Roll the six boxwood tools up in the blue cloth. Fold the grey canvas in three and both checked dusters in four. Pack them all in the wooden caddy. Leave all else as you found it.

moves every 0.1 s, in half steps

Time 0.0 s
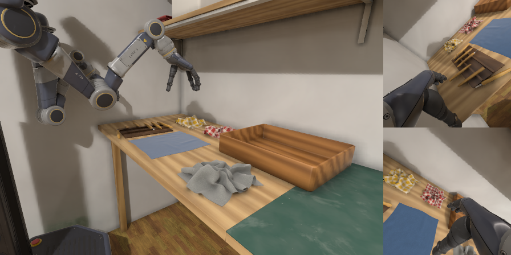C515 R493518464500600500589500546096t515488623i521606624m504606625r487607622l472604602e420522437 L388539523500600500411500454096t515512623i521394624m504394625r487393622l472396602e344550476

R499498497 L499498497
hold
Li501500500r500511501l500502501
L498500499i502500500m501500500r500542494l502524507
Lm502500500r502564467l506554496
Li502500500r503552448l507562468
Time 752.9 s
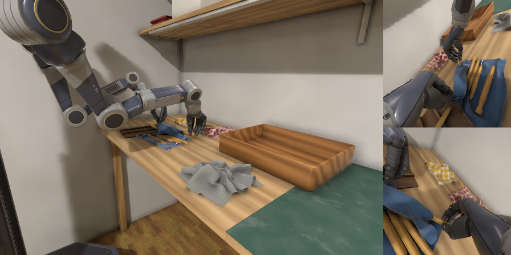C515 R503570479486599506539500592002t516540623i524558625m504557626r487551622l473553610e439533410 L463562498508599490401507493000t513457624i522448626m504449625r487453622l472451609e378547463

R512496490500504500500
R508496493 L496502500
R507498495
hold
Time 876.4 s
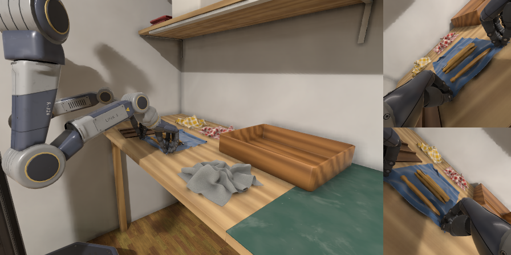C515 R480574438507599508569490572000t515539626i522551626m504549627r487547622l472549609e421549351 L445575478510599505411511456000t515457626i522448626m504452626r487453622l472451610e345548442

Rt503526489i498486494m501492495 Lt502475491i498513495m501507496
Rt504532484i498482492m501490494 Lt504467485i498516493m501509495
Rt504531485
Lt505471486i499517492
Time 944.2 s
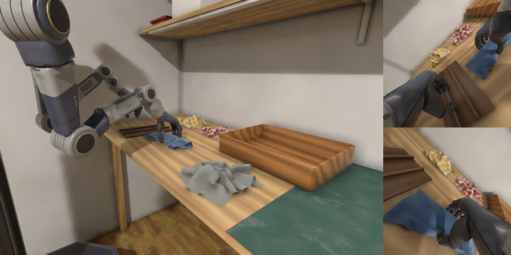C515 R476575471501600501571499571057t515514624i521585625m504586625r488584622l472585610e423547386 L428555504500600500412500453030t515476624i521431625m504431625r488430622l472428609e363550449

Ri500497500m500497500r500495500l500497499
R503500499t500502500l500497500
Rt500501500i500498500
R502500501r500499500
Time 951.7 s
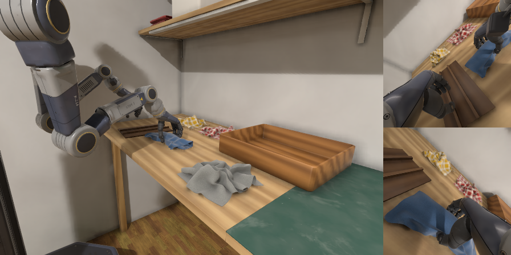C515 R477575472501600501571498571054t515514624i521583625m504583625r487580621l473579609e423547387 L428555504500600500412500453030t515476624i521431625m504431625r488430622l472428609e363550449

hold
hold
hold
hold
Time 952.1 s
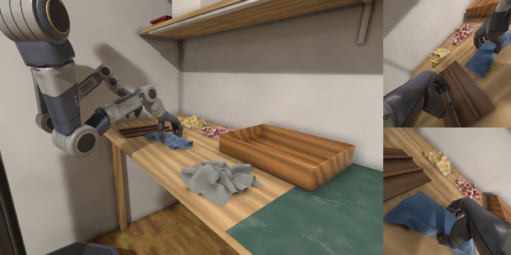C515 R477575472501600501571498571054t515514624i521583626m504583625r487580621l473579609e423547387 L428555504500600500412500453030t515476624i521431625m504431625r488430622l472428609e363550449

hold
hold
hold
hold
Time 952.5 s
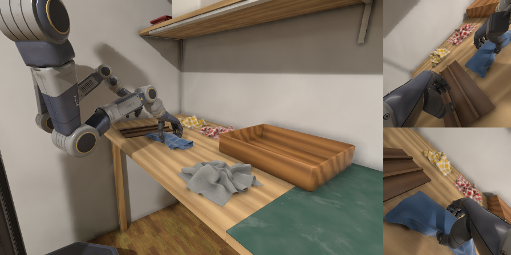C515 R477575472501600501571498571054t515514624i521583625m504583625r487580621l473579609e423547387 L428555504500600500412500453030t515476624i521431625m504431625r488430622l472428609e363550449

hold
hold
hold
hold
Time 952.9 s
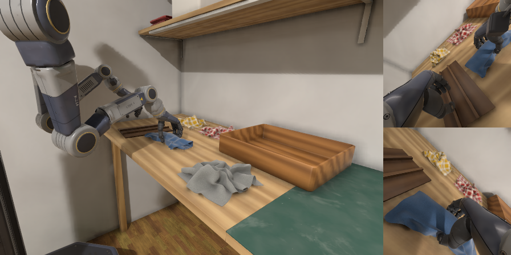C515 R477575472501600501571498571054t515514624i521583626m504583625r487580621l473579609e423547387 L428555504500600500412500453030t515476624i521431625m504431625r488430622l472428609e363550449

hold
hold
hold
hold
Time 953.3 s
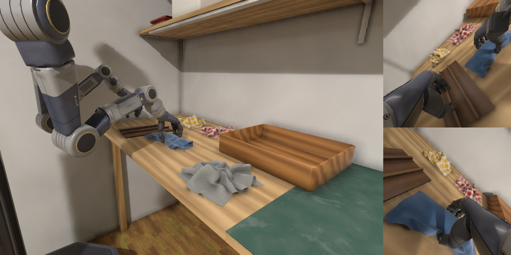C515 R477575472501600501571498571054t515514624i521583625m504583625r487580621l473579609e423547387 L428555504500600500412500453030t515476624i521431625m504431625r488430622l472428609e363550449

hold
hold
hold
hold
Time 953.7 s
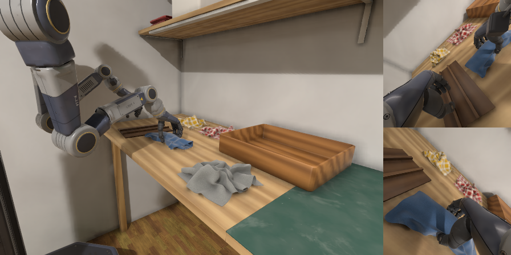C515 R477575472501600501571498571054t515514624i521583626m504583625r487580621l473579609e423547387 L428555504500600500412500453030t515476624i521431625m504431625r488430622l472428609e363550449

hold
hold
hold
hold
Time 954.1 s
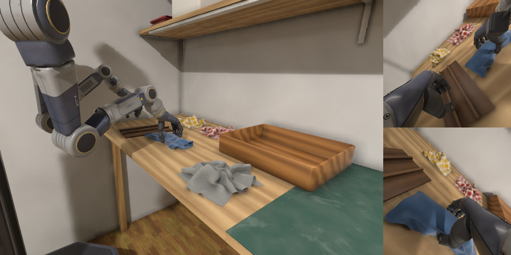C515 R477575472501600501571498571054t515514624i521583626m504583625r487580621l473579609e423547387 L428555504500600500412500453030t515476624i521431625m504431625r488430622l472428609e363550449

hold
hold
hold
hold
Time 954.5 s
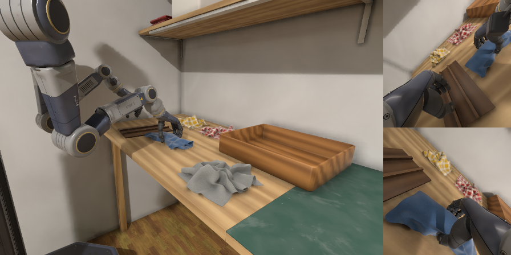C515 R477575472501600501571498571054t515514624i521583626m504583625r487580621l473579609e423547387 L428555504500600500412500453030t515476624i521431625m504431625r488430622l472428609e363550449

hold
hold
hold
hold
hold
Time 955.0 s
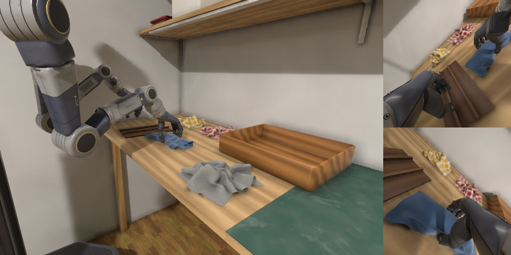C515 R477575472501600501571498571054t515514624i521583626m504583625r487580621l473579609e423547386 L428555504500600500412500453030t515476624i521431625m504431625r488430622l472428609e363550449

R498498499t501512499m500495500
R498496499m500495499
R499494497i500493499
R501490498
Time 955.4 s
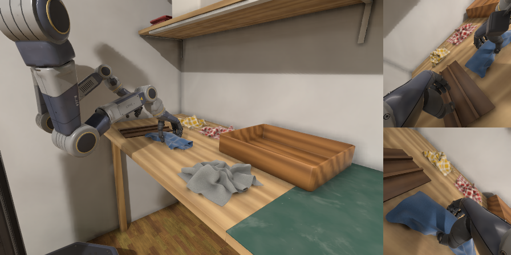C515 R477574472501600501571498571053t515515625i521583626m504582625r487580621l473579609e423547387 L428555504500600500412500453030t515476624i521431625m504431625r488430622l472428609e363550449

R501490498t500512498i500493499m500495499r500499500l500499500
R500492500t500511498i499494500m500496500l500497500
R498494499t500505499i500496500
R499494497m500496500r500499500l500497500
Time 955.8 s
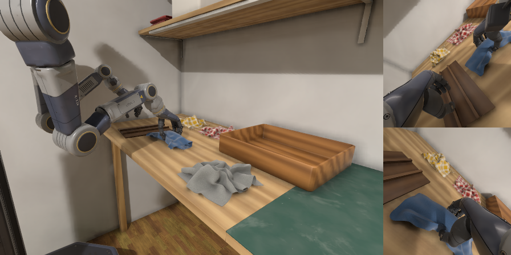C515 R477572472501600501571498571041t515523624i521577625m504579625r488579621l473577609e423547387 L428555504500600500412500453030t515476624i521431625m504431625r488430622l472428609e363550449

R499496497t500503500i500497500l500498500
R499496497t500504500m500497500l500498500
Rt500506500i500497500m500497500r500499500
Rt500507499i500495500m500496500l500498500
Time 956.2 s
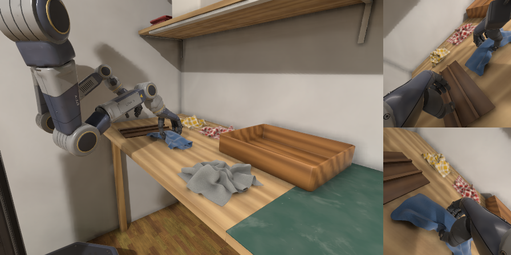C515 R477571472501600501571498571039t515523624i521576625m504577625r488578621l473574609e423547388 L428555504500600499412500453030t515476624i521431625m504431625r488430622l472428609e363550449

Rt501509498i500494499m500495499r500499500
R500500500t500505499i500496500m500496500l500498500
Rt500505499
hold
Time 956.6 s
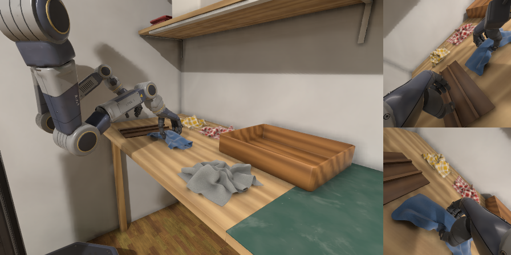C515 R477571472501600501571498571037t515523624i521575625m504575626r488577621l473572609e423547388 L428555504500600500412500453030t515476624i521431625m504431625r488430622l472428609e363550449

Rl500499500
Rt500503500i500498500
Rt500502500
Ri500499500l500499500
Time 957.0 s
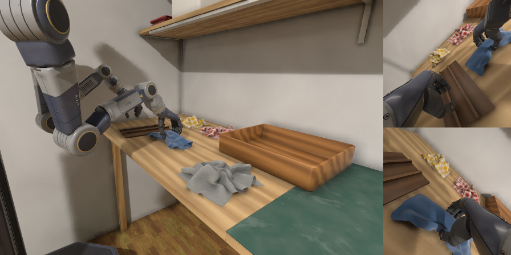C515 R477571472501600501571498571037t515523624i521574626m504575626r488577621l473572609e423547388 L428555504500600500412500453030t515476624i521431625m504431625r488430622l472428609e363550449

Rt500502500
hold
Rt500502500
hold
Rt500505499i500498499
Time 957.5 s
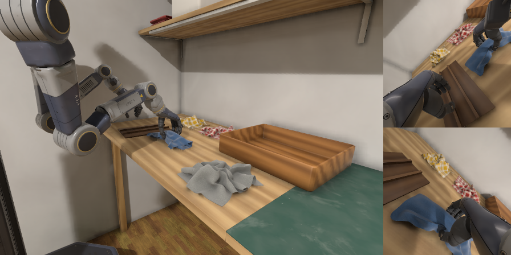C515 R477571472501600501571498571038t515522624i521574626m504575626r488577621l473571609e423547388 L428555504500600500412500453030t515476624i521431625m504431625r488430622l472428609e363550449

Rt501510498i500495499m500496499r500499500
Rt501512498i500494499m500495499
Rt501507499i500496500m500496499
hold
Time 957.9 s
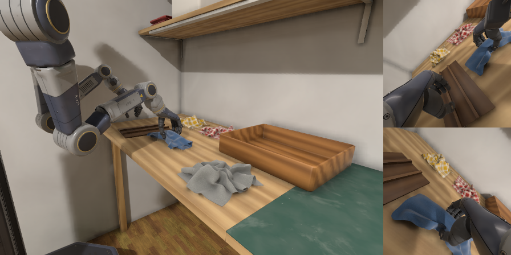C515 R477571472501600501571498571035t515524624i521574625m503574626r488576621l473571609e423547388 L428555504500600500412500453030t515476624i521431625m504431625r488430622l472428609e363550449

R501500498l500499500
R501498498t500507499
R502496501
R504492502
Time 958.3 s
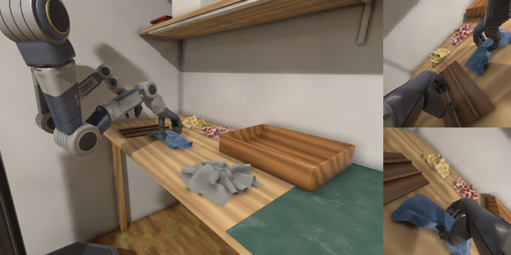C515 R478571472501600501571498571033t515525624i521573626m504573625r488576621l473570610e423546388 L428555504500600500412500453030t515476624i521431625m504431625r488430622l472428609e363550449

R504492502i500496499m501497499l500499500
R504490502l500498500
R504490502t500502500i500499500m500498500
R502492501t500499500
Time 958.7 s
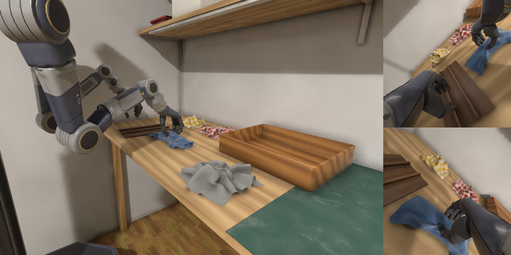C515 R479569473501600501571498571025t515530623i521569625m504570624r488576621l473569610e424546390 L428555504500600499412500453030t515476624i521431625m504431625r488430622l472428609e363550449

R501494498l500499500
R501494498l500499500
hold
Rt500499500
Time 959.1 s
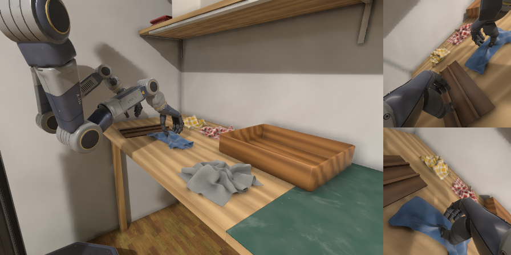C515 R479568473501600501571498571026t515528624i521570625m504569625r488576621l473568610e424546391 L428555504500600500412500453030t515476624i521431625m504431625r488430622l472428609e363550449

hold
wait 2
Ri500501500
Rt500499500
hold
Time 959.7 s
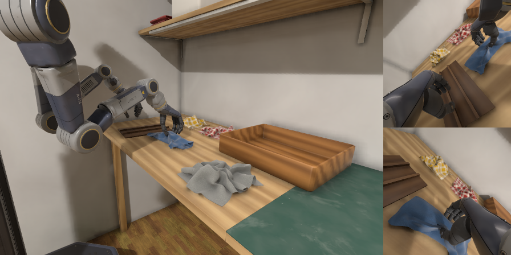C515 R479568473501600501571498571028t515527624i521571625m504569625r488576621l473567610e424546391 L428555504500600499412500453030t515476624i521431625m504431625r488430622l472428609e363550449

hold
R497498496
R495498493t500499500m500501500l500501500
R491500491t500496501i500501500m500503501r500498500l500505500
R491500491t500495501i500502500m500504500r500497500l500507500
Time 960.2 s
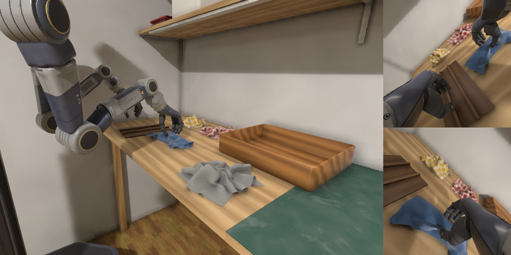C515 R478568472501600501571498571029t515526624i521571625m504569625r488576621l473568610e423546389 L428555504500600499412500453030t515476624i521431625m504431625r488430622l472428609e363550449

R492498489t500495500m500503500l500507500
R490498488t500497500
R489498490
R491500491
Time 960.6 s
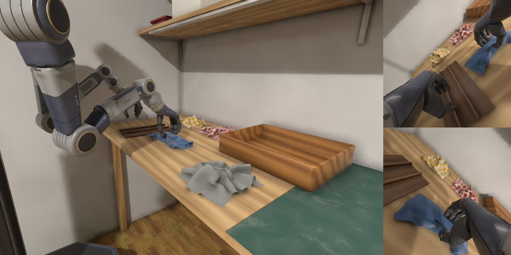C515 R476568470501600501571498571037t515521624i521573625m504573625r488574621l473575610e423547387 L428555504500600499412500453030t515476624i521431625m504431625r488430622l472428609e363550449

R493500492
R495498493
hold
hold
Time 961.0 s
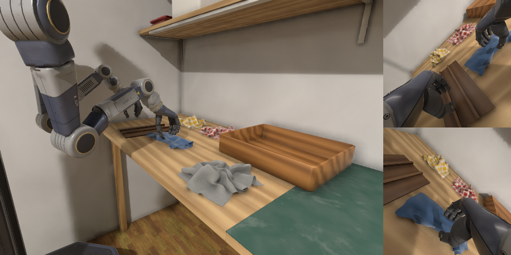C515 R475568469501600501571498571037t515521624i521573625m504573625r488573621l473576610e423547386 L428555504500600500412500453030t515476624i521431625m504431625r488430622l472428609e363550449

hold
R503484495t500496500i500504500m500504500r500504500l500504500 L512498488503508499500t500504500i500495500m500495500r500496500l500496500
R504466491 L527498477503516495500
R507458490 L537496469503518493500
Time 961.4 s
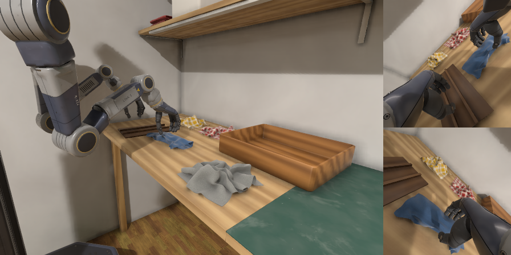C515 R476563468501600501571498571044t514518624i521576625m504576625r488577621l473579610e423547387 L432555502503600501409503459037t515479624i521427625m504427625r487427622l472425609e363550449

R508460488 L542496465503520493500t500504500i500497500m500497500r500496500l500497500
R510468478501496498500 L549496459503518493500t500505500i500496500m500496500r500495500l500495500
R513474469504490497500 L555494456501514494500
R517480460504484495500 L561492452501512494500
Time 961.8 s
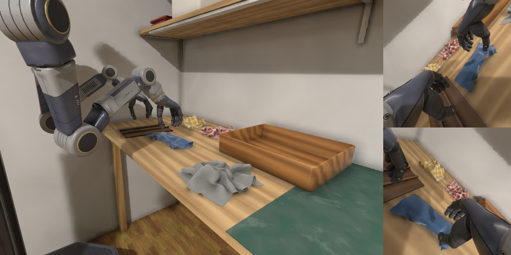C515 R478557464502600503568496573045t514517624i521577625m504577625r488577621l473579610e424547387 L442555494507600502405507470045t515483624i521423625m504423625r487422622l472420609e364550450

R522484451506480496500 L567492448503512495500
R523484449506476496500 L566494447502510496500
R522486451507476495500 L562494450500508496500
R518488458506480496500 L551494460500508496500
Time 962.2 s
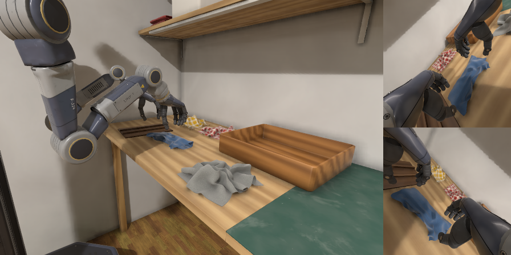C515 R484554453505599509553490584045t514517624i521577625m504577625r488577621l473579610e425549380 L458553482510599502403510479046t514484624i521423625m504422625r487422622l472420609e369550453

R511492468505484498500 L537496469
R506496483 L519498483501502498500
R501498494501498498500 L504498495
hold
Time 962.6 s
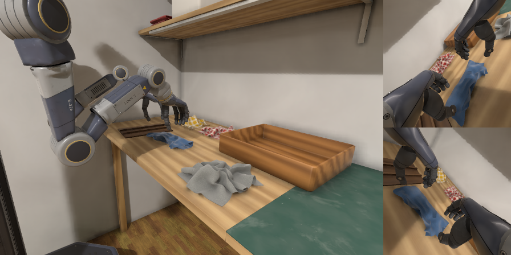C515 R485553450506599511548488587045t514517624i521577625m504577625r488577621l473579610e425549378 L462553479511599502403511480046t514484624i521423625m504422625r487422622l472420609e371550454

hold
hold
hold
B500498500
B498491500
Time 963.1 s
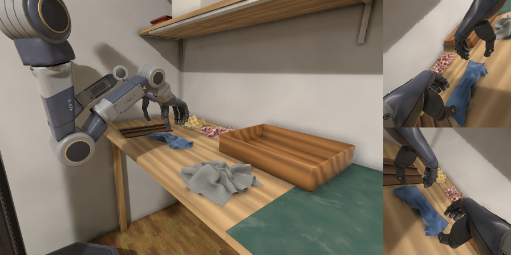C515 R485553449506599511548488587045t514517624i521577625m504577625r488577621l473579610e425549378 L462553479511599502403512480046t514484624i521423625m504422625r487422622l472420609e371550454

B496481500
B494470500
B493461500
B492453500
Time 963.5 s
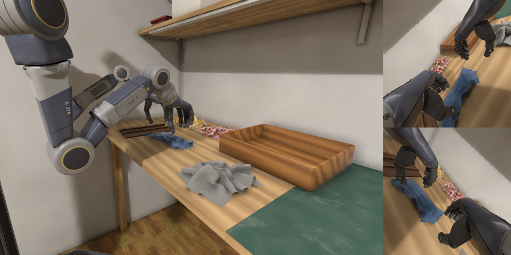C515 R491553436506599511548488587045t514517624i521577625m504577625r488577621l473579610e430549366 L468553466511599502403512480046t514484624i521423625m504422625r487422622l472420609e377550443

B490447500
B489442500
B488438500
B488435500
